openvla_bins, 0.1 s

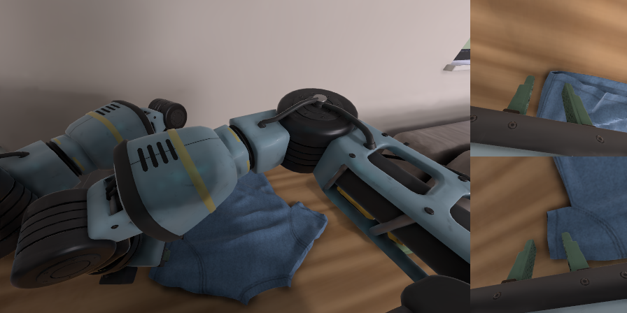R -172 209 330, 0 61 79, 100 0 0, 40. L -171 56 526, -1 78 63, 96 -16 22, 43. Base. Head -16 38. Camera 1166, 0 -78 -62

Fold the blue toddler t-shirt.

128 131 131 128 127 127 93 128 131 130 128 128 128 100 128 128 128 128 128
